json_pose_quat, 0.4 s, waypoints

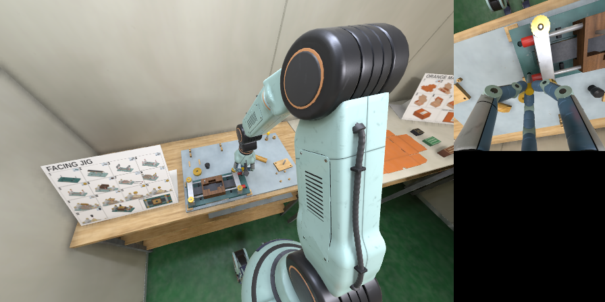R 398 25 98, 1 0 -100, 71 70 1, 10, tips 0 -13 146, 11 6 146, -11 6 146. Base. Camera 44 192 734, 59 -15 -79, -24 -97 0
{"arm": {"position": [0.398, 0.025, 0.098], "rotation": [0.005, 0.385, 0.923, 0.003], "gripper": 0.010, "thumb": [0.000, -0.013, 0.146], "index": [0.011, 0.006, 0.146], "middle": [-0.011, 0.006, 0.146]}, "base": [0.000, 0.000, 0.000]}

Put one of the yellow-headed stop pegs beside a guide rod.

{"arm": {"position": [0.397, 0.026, 0.090], "gripper": 0.000, "thumb": [0.000, 0.005, 0.135], "index": [-0.011, -0.008, 0.130], "middle": [0.011, -0.007, 0.131]}}
